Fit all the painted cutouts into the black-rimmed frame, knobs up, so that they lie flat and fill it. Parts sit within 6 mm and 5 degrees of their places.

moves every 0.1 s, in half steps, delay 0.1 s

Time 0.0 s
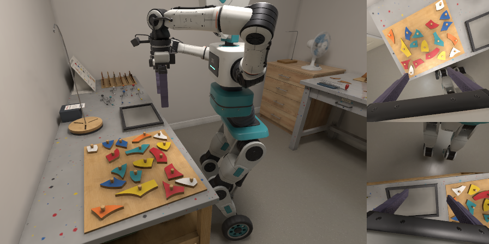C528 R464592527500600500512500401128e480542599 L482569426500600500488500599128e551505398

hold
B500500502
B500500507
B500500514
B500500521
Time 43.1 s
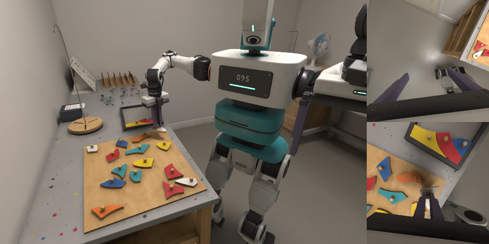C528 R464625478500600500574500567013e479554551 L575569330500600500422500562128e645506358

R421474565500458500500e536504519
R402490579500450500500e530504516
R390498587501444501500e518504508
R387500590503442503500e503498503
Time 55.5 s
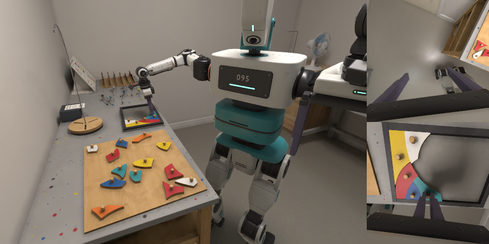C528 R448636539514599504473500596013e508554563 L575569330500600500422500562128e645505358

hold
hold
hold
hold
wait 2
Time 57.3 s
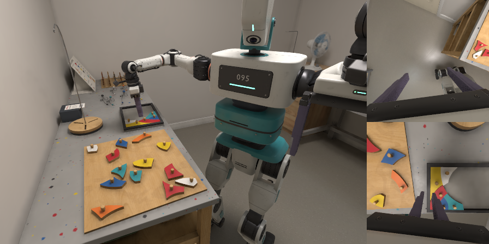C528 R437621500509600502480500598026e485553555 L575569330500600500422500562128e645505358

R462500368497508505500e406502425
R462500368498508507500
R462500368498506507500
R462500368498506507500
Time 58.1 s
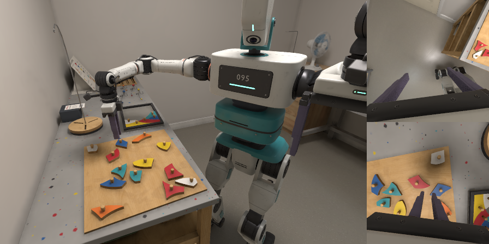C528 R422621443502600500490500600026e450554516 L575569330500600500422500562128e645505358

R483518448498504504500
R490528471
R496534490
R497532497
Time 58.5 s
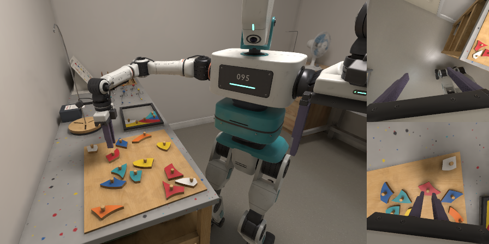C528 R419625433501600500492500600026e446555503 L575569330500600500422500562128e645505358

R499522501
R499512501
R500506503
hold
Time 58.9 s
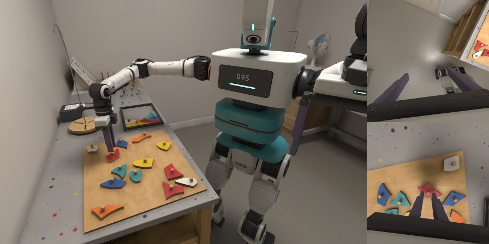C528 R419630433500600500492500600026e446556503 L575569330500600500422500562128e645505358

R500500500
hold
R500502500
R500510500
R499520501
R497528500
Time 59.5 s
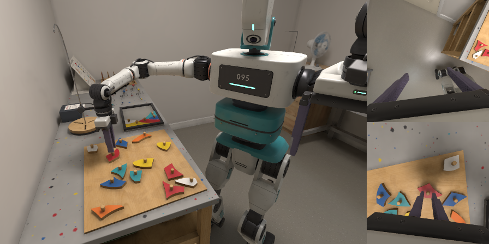C528 R419631433500600500492500600026e446557503 L575569330500600500422500562128e645505358

R499528501
R500522500
R500512500
hold
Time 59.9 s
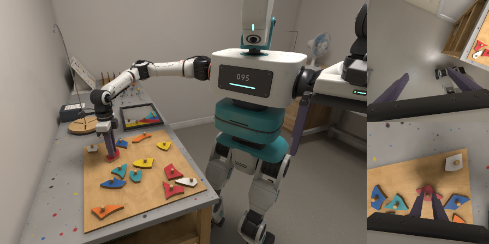C528 R418636433500600500492500600026e446558503 L575569330500600500422500562128e645505358

hold
R500500500500500500474
hold
hold
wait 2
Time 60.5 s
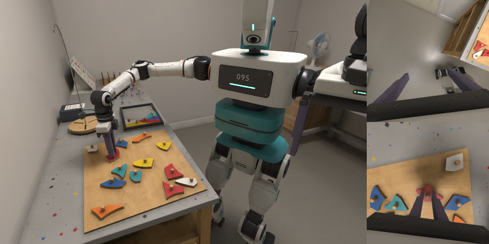C528 R418637433500600500492500600016e446558503 L575569330500600500422500562128e645505358

hold
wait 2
R500486500
R500470500
R500448503500502500500
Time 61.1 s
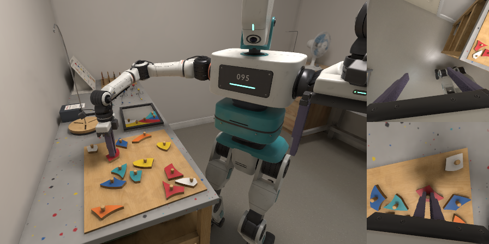C528 R418636433500600500492500600013e446558503 L575569330500600500422500562128e645505358

R499432511500508500500
R498438534500520500500
R497454556501536499500
R494474586501554499500
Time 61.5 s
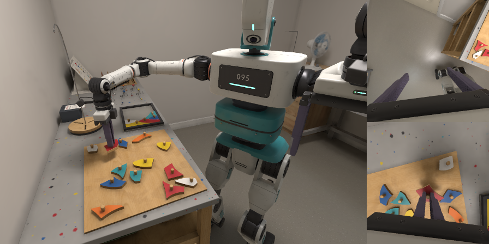C528 R418623437500600500500500600013e447555507 L575569329500600500422500562128e645505358

R492490609501568499500
R493498621500574500500
R493500624500576500500
R493500624501578499500
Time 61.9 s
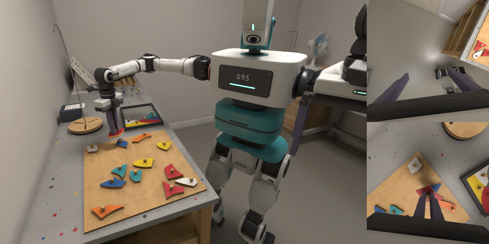C528 R417620459500600500546501589013e454554524 L575569330500600500422500562128e645505358

R493500624501578499500e555500574
R493500627501578499500e558504568
R493500627501578499500e559504560
R491500626500578500500e557500551
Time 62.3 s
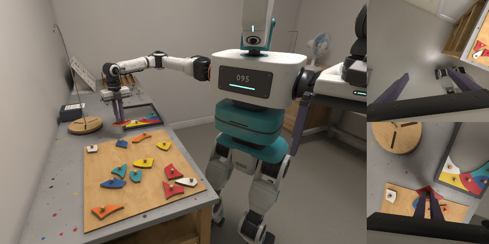C528 R415620486500600500588500548013e467553541 L575569330500600500422500562128e645506358

R492500623500578500500e553498544
R493500619503574500500e545500535
R494502610503568500500e540500526
R495512590501556499500e529502520
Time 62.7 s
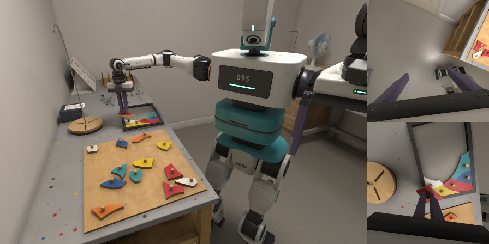C528 R413620513500600499600500491013e478553551 L575569330500600500422500562128e645505358

R496520568500542500500
R496526541501526501500
R499528523503514500500
R500520508
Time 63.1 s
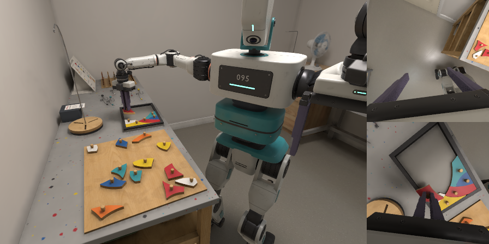C528 R412624528500600499591500459013e483554554 L575569330500600500422500562128e645505358

R500512500
hold
R499502499
hold
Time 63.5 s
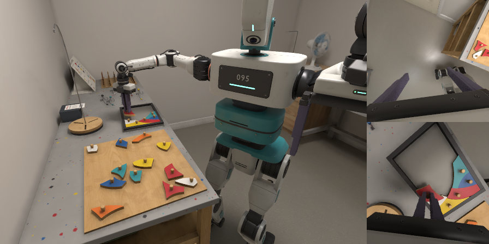C528 R412627529500600500590500457013e483553554 L575569330500600500422500562128e645505358

R500500500
hold
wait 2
R500508500500502500500
R500514500
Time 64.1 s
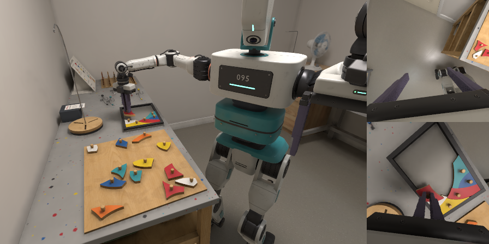C528 R412627529500600500590500457013e483553554 L575569330500600500422500562128e645505358

R500520500
R501522501
R501522501
R500520500
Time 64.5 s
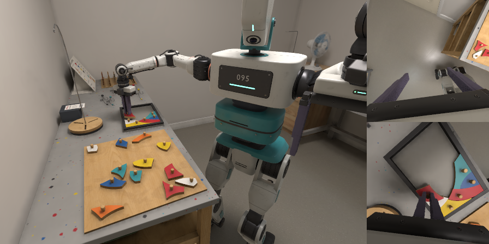C528 R412631529500600500590500457013e483554554 L575569330500600500422500562128e645505358

R499518499
R499516499
R497510497
R497506497
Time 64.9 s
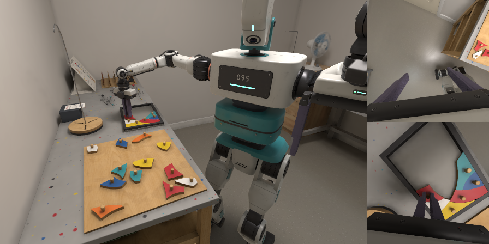C528 R412635529500600500590500457013e482554553 L575569330500600500422500562128e645505358

R497502497
R497500497
hold
hold
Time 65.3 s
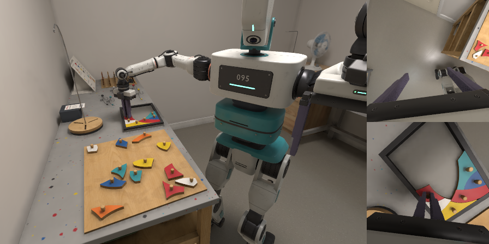C528 R412636529500600500590500456013e481554553 L575569330500600500422500562128e645505358

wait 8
R500500500499500501513
hold
hold
hold
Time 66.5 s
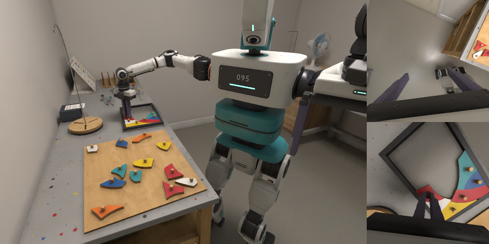C528 R412636529500600500590500457013e482554553 L575569330500600500422500562128e645505358

hold
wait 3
R500486500e503506500
R499470499e505506503
R502452493500496500500
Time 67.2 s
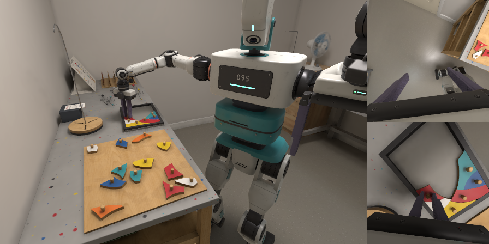C528 R412635528500600500590500457026e482554553 L575569330500600500422500562128e645505358

R504440483501490499500
R507446456501476499500
R508462428501462499500
R513482397504446499500
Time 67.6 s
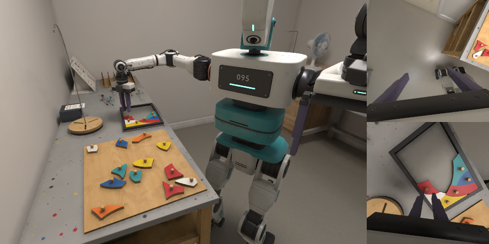C528 R412623524500600500594500465026e482553553 L575569330500600500422500562128e645505358

R516494376504434499500e451504469
R517500366504428499500e444506459
R516500365503426500500
R518500364501426499500
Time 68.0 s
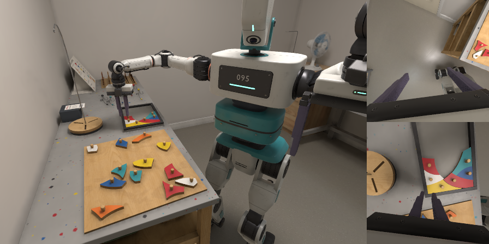C528 R416621499499600503599500511026e472553546 L575569330500600500422500562128e645505358

R518500364500426500500
R518500364501426501500
R518500364503428503500
R518500364500428503500
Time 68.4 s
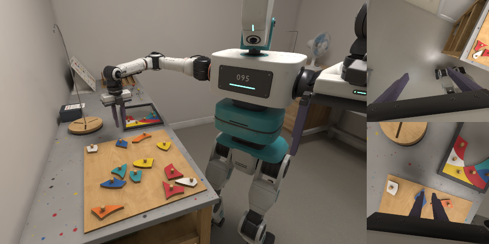C528 R419621469497600504578500563026e459554532 L575569330500600500422500562128e645505358

R516500365500426503500
R516500365500426503500e458498398
R518500364500428503500e466494393
R516498362498428504500e476496392
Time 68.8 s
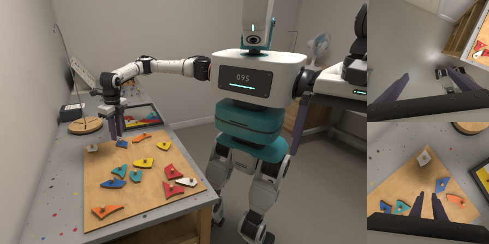C528 R423621439493600503533499594026e448554510 L575569330500600500422500562128e645505358

R516500365498426504500e485500393
R516498365498426504500
R516498362497426505500
R516498362496426504500
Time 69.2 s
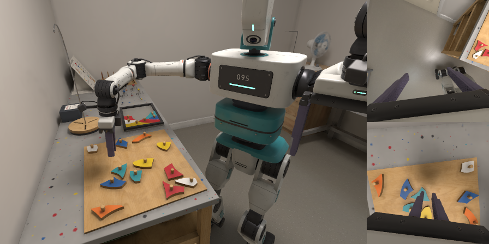C528 R427621410490600499478499598026e444554485 L575569330500600500422500562128e645505358

R516500365496428504500
R516500365496430504500
R516500371496432504500
R513500392496440504500
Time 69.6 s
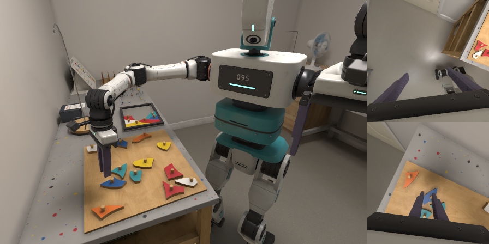C528 R431621380491599492430500572026e449554460 L575569330500600500422500562128e645505358

R509504414496452501500
R505516442496468501500
R501528465497482503500
R498532486
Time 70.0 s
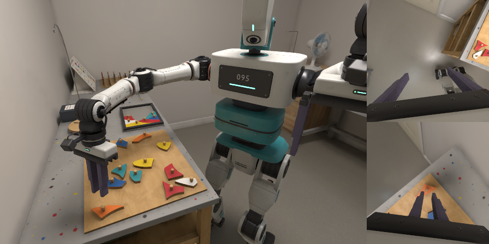C528 R434622361495599487409500541026e459556442 L575569330500600500422500562128e645505358

R497530494
R497524500
R499516501
R499506501500500500500
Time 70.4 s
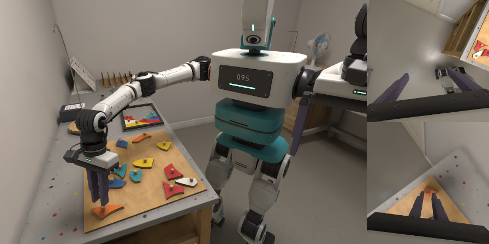C528 R434628359494599486408500539026e460559440 L575569330500600500422500562128e645505358

hold
hold
R500510500
R500522500
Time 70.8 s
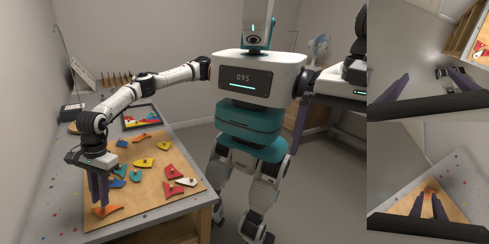C528 R434629359494599486408500539026e460559440 L575569330500600500422500562128e645505358

R501530499
R501528499
R500520500
R499512501
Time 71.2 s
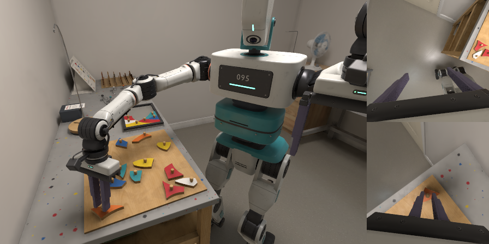C528 R434635359494599486408500539026e461562439 L575569330500600500422500562128e645505358

hold
hold
R500500500500500500474
hold
hold
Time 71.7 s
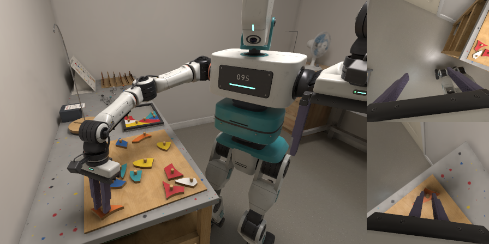C528 R434636359494599486408500539026e461562439 L575569330500600500422500562128e645505358

hold
hold
hold
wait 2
R500486500
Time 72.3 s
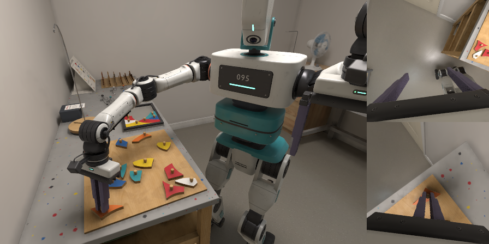C528 R434636359494599486408500539013e461562439 L575569330500600500422500562128e645505358

R500468500
R497446503
R494432511500504500500
R482438534499512499500
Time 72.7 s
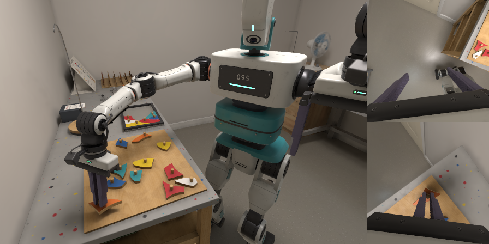C528 R434628359494599486408500539013e460559440 L575569330500600500422500562128e645505358

R471454561499520499500
R458474591501530499500
R451490616501538499500
R450498630501542499500
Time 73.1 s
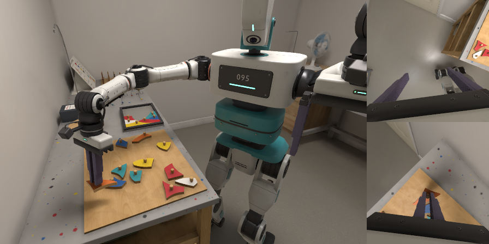C528 R426619375491599487417500555013e452554453 L575569330500600500422500562128e645505358

R454502635500542497500
R460502638501542499500
R465502641501544499500e489494620
R471502641501544499500e500492618
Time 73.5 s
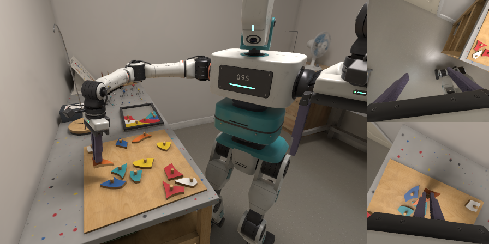C528 R417619404488599490438500579013e445555480 L575569330500600500422500562128e645505358

R476500642501544499500
R483500644501542499500
R489502644501542499500
R496502643501544499500
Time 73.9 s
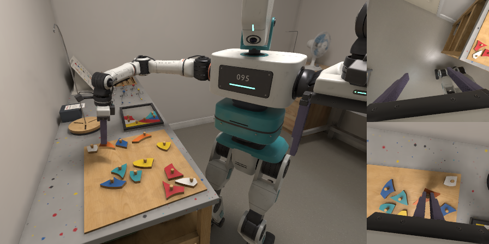C528 R412619435485599494467501594013e447554507 L575569330500600500422500562128e645505358

R500500642501544499500
R506500642501542499500
R512502642501542499500
R517502643501544499500
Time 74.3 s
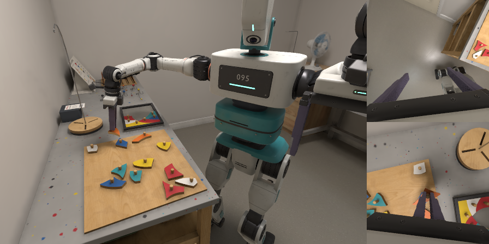C528 R413619466484599499499501600013e458554530 L575569330500600500422500562128e645505358

R525500642501544499500e578502581
R532500641501542499500e585506574
R535500638500542497500e591504569
R540500635500544497500e593500559
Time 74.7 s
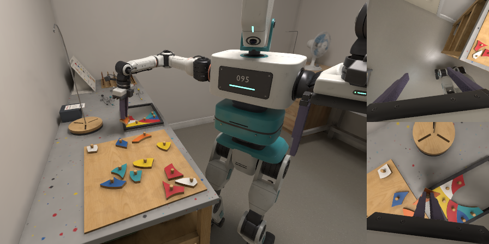C528 R418619497485599504531501595013e475554549 L575569330500600500422500562128e645506358

R546502633501544499500e596500551
R549502627503540500500e598500541
R551502618501538499500e593498532
R544508595501532499500e572498521
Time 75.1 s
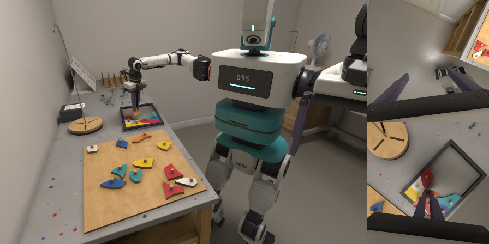C528 R428620525488599508559501581013e497554560 L575569330500600500422500562128e645505358

R536518570501524499500e555500513
R523526544501514499500e531502507
R512528522500508500500e517504504
R505520509e506506500 Le500502500
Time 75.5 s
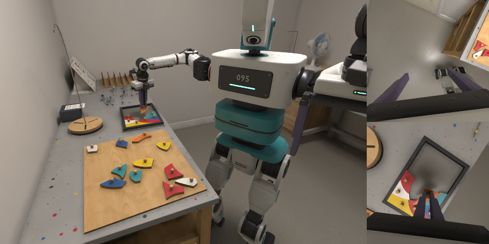C528 R435624539490599510571500570013e510554563 L575569330500600500422500562128e645506358

R501512501
hold
hold
hold
